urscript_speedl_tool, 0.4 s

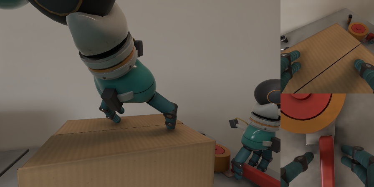R 308 261 373, -6 98 19, 94 -1 35, 49, tips 0 -33 146, 12 33 146, -12 33 147. L 3 75 274, 24 66 71, 92 7 -37, 98, tips 0 58 145, 12 -57 147, -12 -57 147. Base. Camera 287, 0 9 100, 100 0 0

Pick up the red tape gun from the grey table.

speedl(in_tool([0.000, 0.000, 0.000, 0.00, 0.00, 0.00]), a=5) # right
rq_move(188) # right
set_thumb([0.000, 0.011, 0.001]) # right
set_index([0.000, -0.012, 0.000]) # right
set_middle([0.000, -0.013, 0.000]) # right
speedl(in_tool([0.000, 0.000, 0.000, 0.00, 0.00, 0.00]), a=5) # left
rq_move(47) # left
set_thumb([0.000, 0.000, 0.000]) # left
set_index([0.000, 0.000, 0.000]) # left
set_middle([0.000, 0.000, 0.000]) # left
set_base([0.000, 0.000, 0.000])
